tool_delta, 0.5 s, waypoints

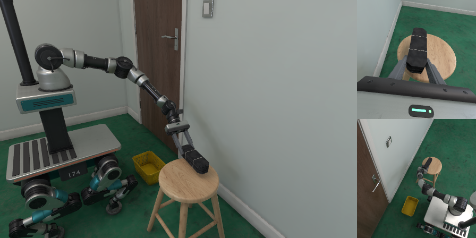R 61 608 889, 39 59 -71, -87 0 -49, 57. Camera 1120, 1 43 90, 100 -2 0

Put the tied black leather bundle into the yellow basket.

R465484349508464498490
